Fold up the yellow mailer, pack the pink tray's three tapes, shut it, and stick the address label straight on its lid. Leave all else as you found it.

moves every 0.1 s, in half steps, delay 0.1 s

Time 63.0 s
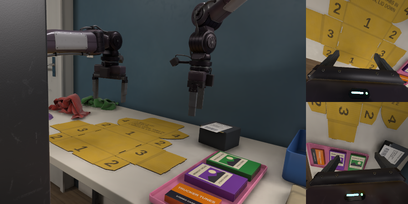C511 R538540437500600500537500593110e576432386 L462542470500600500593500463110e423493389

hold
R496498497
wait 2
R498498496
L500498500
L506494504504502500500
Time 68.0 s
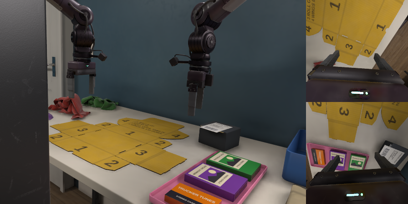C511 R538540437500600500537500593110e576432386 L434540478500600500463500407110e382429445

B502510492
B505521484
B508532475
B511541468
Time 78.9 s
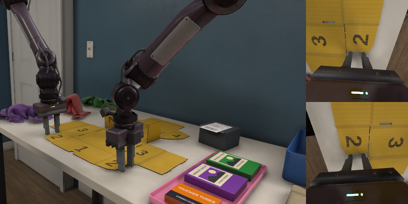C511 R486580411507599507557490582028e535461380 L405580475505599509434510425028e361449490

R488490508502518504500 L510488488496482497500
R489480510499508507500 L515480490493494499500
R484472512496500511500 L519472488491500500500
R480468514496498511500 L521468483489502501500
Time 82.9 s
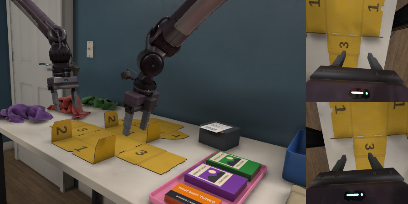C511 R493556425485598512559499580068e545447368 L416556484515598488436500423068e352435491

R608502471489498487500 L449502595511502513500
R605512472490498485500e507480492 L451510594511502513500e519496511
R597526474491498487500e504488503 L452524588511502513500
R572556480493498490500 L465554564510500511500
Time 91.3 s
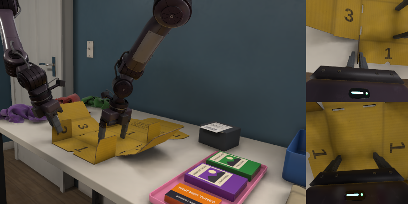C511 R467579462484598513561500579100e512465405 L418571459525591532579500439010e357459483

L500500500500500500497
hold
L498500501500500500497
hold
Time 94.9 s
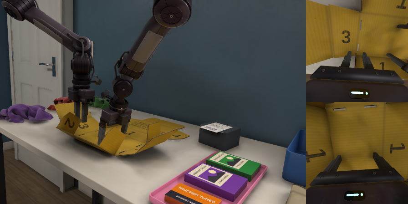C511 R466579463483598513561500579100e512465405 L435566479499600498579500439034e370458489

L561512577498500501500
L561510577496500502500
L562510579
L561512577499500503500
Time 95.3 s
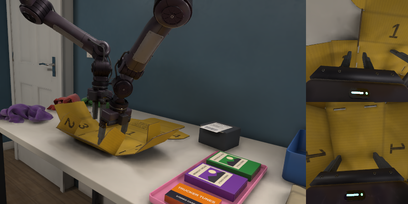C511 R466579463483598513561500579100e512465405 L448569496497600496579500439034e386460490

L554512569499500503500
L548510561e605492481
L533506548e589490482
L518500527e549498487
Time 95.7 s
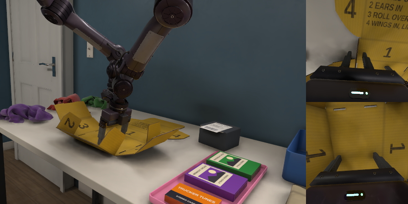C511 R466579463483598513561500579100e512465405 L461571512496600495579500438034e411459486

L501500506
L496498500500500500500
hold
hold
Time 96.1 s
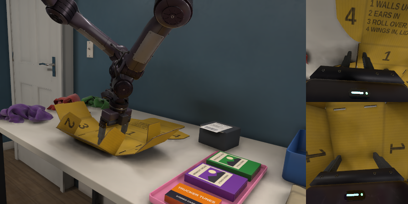C511 R466579463483598513561500579100e512465405 L461571513496600495579500438034e412459486

L499500503
L498502505500502500495
hold
hold
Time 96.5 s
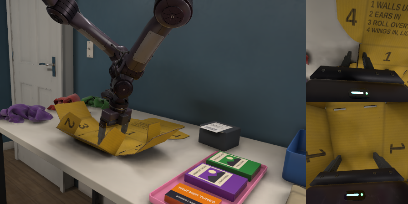C511 R466579463483598513561500579100e512465405 L461572514496600495578500438034e413459485

hold
L499498498500500500495
hold
L499498498500500500495
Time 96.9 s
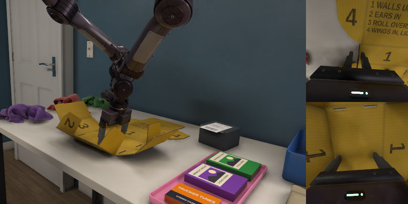C511 R466579463483598513561500579100e512465405 L461572514496600495578500438024e413459485

hold
L499498498500500500495
hold
L499500498500500500496
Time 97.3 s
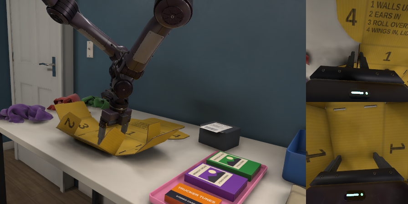C511 R466579463483598513561500579100e512465405 L461572514496600494578500438014e413459485

hold
L499500498500500500497
hold
L495498503501498502497
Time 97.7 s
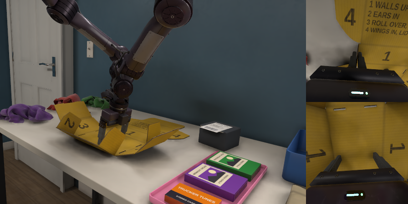C511 R466579463483598513561500579100e512465405 L461572513496600494578499438005e413459485

hold
L491498504503500501500
L487490495506500499500
L480480487512500496500
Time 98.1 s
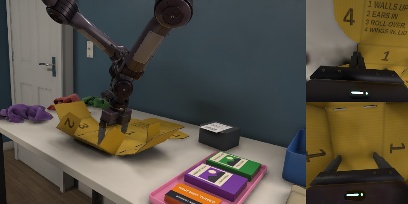C511 R466579463483598513560500580100e512465405 L461571513498600496578499438002e409459487

L471470474516500492505
L466464463513502491500
L467470456511502490500
L470480453510504493505
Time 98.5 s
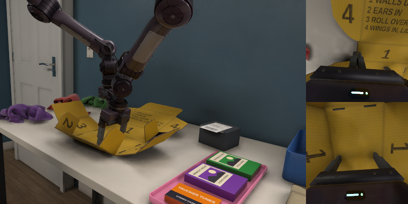C511 R465579463483598512559500581100e512465405 L456566508508599511580500440003e387457492

L471488450508506494500
L472494449508506494500
L471506447510506493500e458496496
L471514447509506491500e463498494
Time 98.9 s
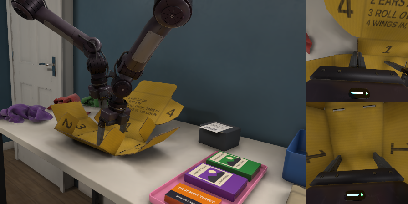C511 R465579463482598513559500581100e512465405 L451564502515597520580501440003e377456491

L471524445507506492500e469504491
L471534447508506494500
L475542450506506495500
L479546457503504496500
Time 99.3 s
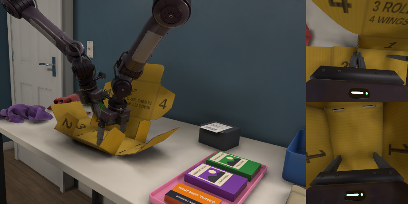C511 R465579463482598513559500581100e511465405 L445567493523592532580501440003e368456489

L488542470
L498534483
L504522491
hold
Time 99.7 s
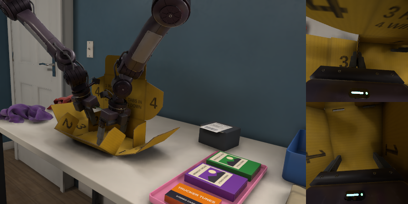C511 R466579462482598513559500580100e511465405 L443571490524592532580500439003e368458488

L505514497
L505514497498504501500
hold
hold
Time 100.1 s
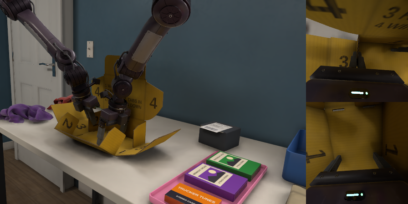C511 R466579462483598513559500580100e511465405 L443571490524592532579501439002e368458488

R511478495
R513436494
R504406500498504496500e542456504 L503514496
R504400494494500492500e529450514
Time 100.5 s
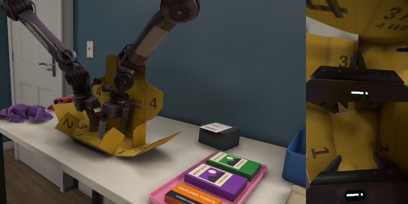C511 R467568462484598512561500579100e518460404 L444572490524592532579500439002e368458488

R505402484492498488500e525452514
R511412468491498487500
R521440443489498487500
R531472418489498487500
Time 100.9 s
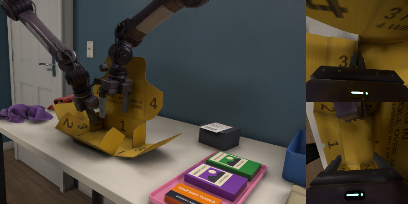C511 R469550455493600506560499580100e525452405 L444572490525592532579500438002e368458488

R534492403490500489500
R532506403493500490500
R524536423495498494500
R516558447e507518474
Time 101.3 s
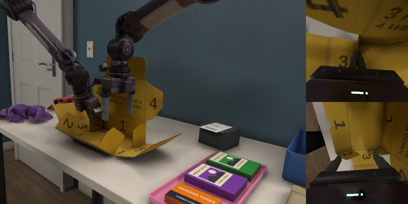C511 R476550438500600501560499580100e530451398 L444572490525592532579500439002e368458488

R508544471e502512486
Re500504496
hold
hold
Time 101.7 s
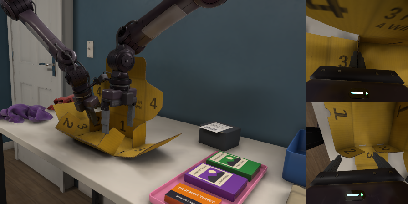C511 R477558433500600500559500581100e531454394 L444572490525592532579500438002e368458488

hold
hold
R500500500
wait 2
R502502504500504500500
R504504509500508500500
R511502517
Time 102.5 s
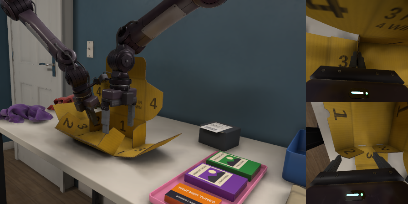C511 R477558434500600500561500579101e531454395 L444572490525591532579500438002e368458488

R520498526
R528498533
R529500535502500499489
R529506535
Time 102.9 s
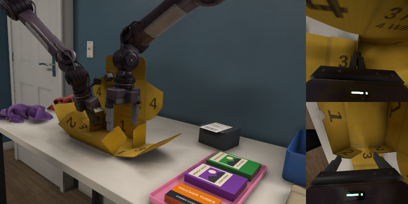C511 R480557438499600499562501579101e531453396 L444572490525591532579500438002e368458488

R524512530504500498474
R518516522
R513518513503500496471
R508520507
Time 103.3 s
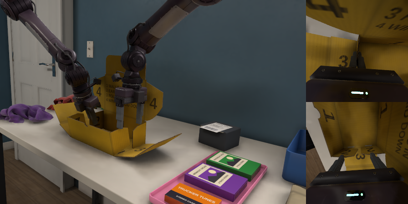C511 R485558445499600499562501579068e530453398 L444572490525591532579500438002e368458488

R504518504
R500518500
R499520498
hold
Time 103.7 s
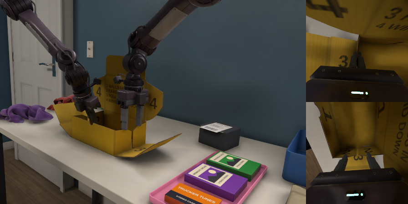C511 R486560446500600499562501579060e529453398 L444572490525591532579500438002e368458488

hold
R499518498 L501500502500500500500
hold
hold
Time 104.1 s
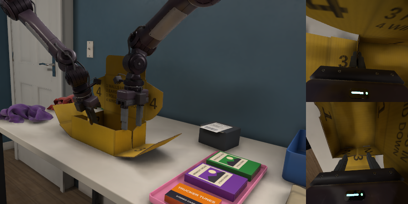C511 R486560446500600499562501579060e529453398 L444572490525592532579500438002e368458488

hold
hold
L500500500500500500500
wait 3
L500500500500500500518
hold
hold
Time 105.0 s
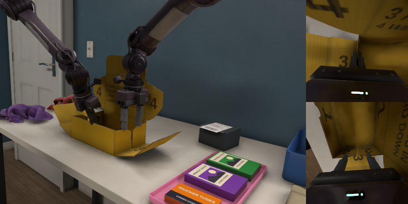C511 R486560446500600500562500579060e529453398 L444572490525592531579500438002e368458488

hold
L501500497
hold
L500486496498500501540
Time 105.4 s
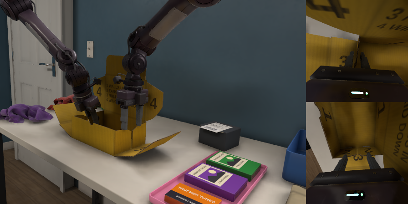C511 R486560446500600500562500579060e529453398 L444572490525592531579500438020e368458488

L498452496498502501540
L496424497499502503540
L496408497497500504536
L486414507494500505500e471458510
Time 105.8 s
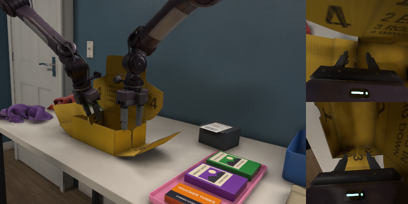C511 R486560446500600500562500579060e529453398 L443560489524592530578500438070e362452489

L457438526489500510500e466452508
R500518496500502500508 L433464540486500512500e460454500
L421486548486498512500e459462494
L416498551486500512500e465464493
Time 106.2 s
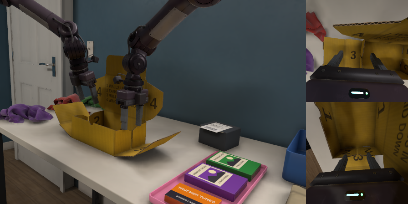C511 R486560446500600500562500579060e529453398 L435548494519595524578500438085e355444490

R501518497502500499500 L416502551484500512500
R502518495 L418500550484500512500
L418500550486500512500
L418504552486500512500
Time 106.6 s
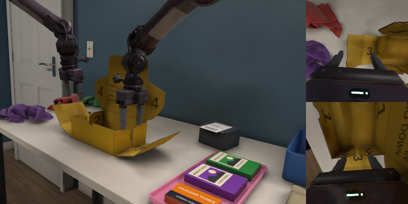C511 R486559447500600501562499579067e529453398 L414548507509599511578500438085e347436487

L421516548487500513500
L435536539487500511500
L463566520492500506500
L487572506497500504500
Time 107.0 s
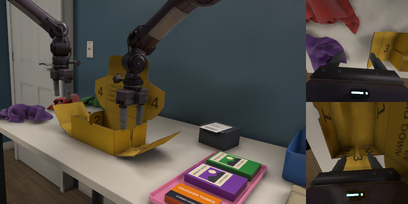C511 R486559447500600501562499579067e529453398 L399552516502600502578500438085e347436487

L498542496
L501510497
hold
hold
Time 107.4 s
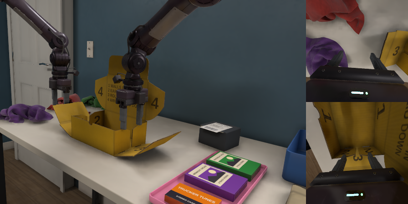C511 R486559447500600501562499579067e529453398 L397562517500600500578500438085e351441488

hold
hold
L504500500
hold
L504498498
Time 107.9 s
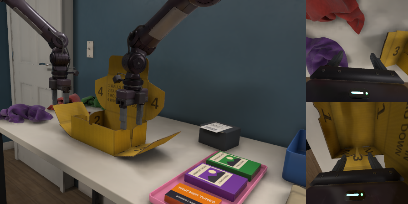C511 R486559447500600501562499579067e529453398 L397562517500600500578500438085e351441488

hold
hold
L514484488
L529468477
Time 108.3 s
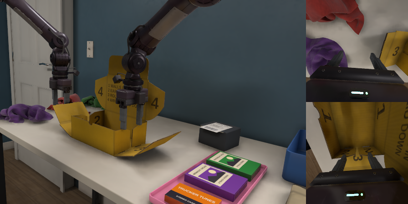C511 R486559447500600501562499579067e529453398 L398562517500600500578500438085e351441488

L535462471
L536464469
L542466463e511494508
L547466461e516496510
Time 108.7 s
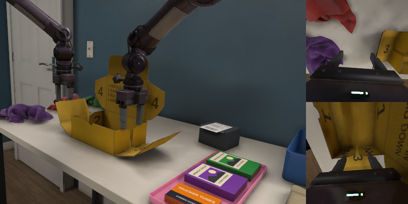C511 R486559447500600501562499579067e529453398 L405554511500600501578500438085e351438489

L551466459e519500511
L551470459
L551478459
L549484460
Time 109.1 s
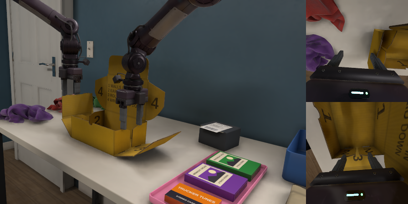C511 R486559447500600501562499579067e529453398 L415547503500600501578500438085e353438491

L548488463
L552492461
L561502452
L569514446
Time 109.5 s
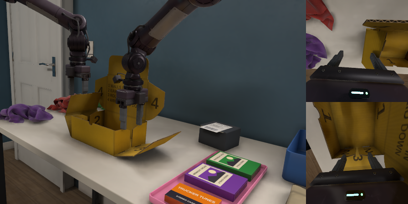C511 R486559447500600501562499579067e529453398 L427545494500600500578500438085e363443493

L565526447
L555536457
L537542471e548526498
L521542483
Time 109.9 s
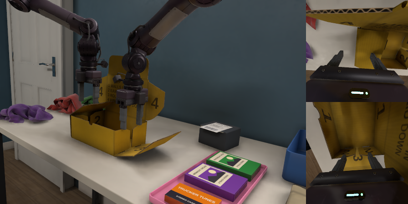C511 R486559447500600501562499579067e529453398 L439550484500600500578500438085e372450494

L513546489
L513550489500500500485
L509550491
L504548494500500500473
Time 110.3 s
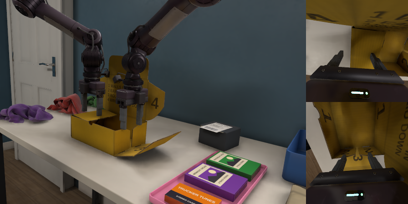C511 R486559447500600501562499579067e529453398 L443560481500600500578500438085e378455492

L499548498
L495546503500500500461
L492542506
L492536506501500502478
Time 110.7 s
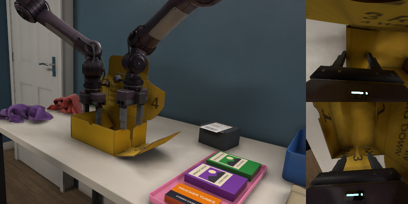C511 R486559447500600501562499579067e529453398 L443570481500600500578500438058e381459490

L496532502
L499528498500500500463
L496518502
L495512503e503500501
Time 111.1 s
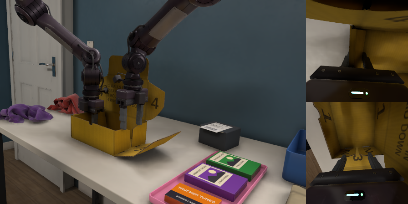C511 R486559447500600501562499579067e529453398 L441576483500600500578500438028e381461488

L491510504e504498503
L487510506
hold
L497508499
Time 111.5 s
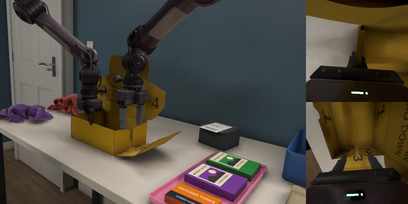C511 R486559447500600501562499579067e529453398 L439576484500600500579500438009e381460489

hold
R503520492
L499508498
hold
L499508498500500500507
L499514498
L499520498
L499526498
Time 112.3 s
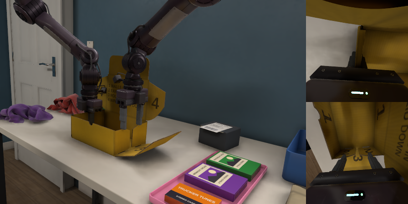C511 R486559447500600501562499579067e529453398 L439577484500600500579500438009e381460489

L497530499500500500507
L496530497
L496526497
L496524497
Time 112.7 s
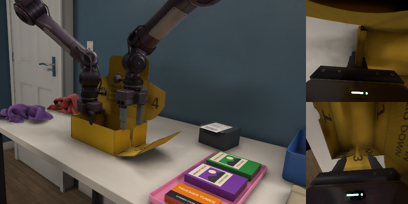C511 R486559447500600501562499579067e529453398 L440579484500600501579500438009e382462488

L496524497
hold
hold
hold
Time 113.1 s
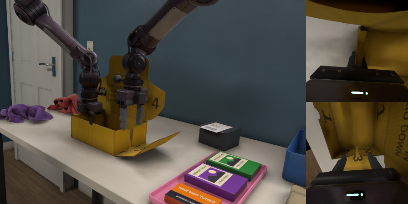C511 R486559447500600501562499579067e529453398 L440579484500600501579500438009e382462488

hold
R514480484498500501518
R529446472498504501500
R545450464500522500500
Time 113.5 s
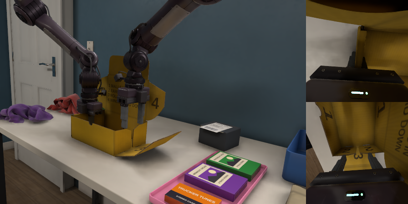C511 R489554444499600500563500578072e533450395 L440579484501600501579500438009e381462488

R557478454500542500500
R563496451500556500500
R561500452500564500500e530494434
R559502453500566500500e526492436
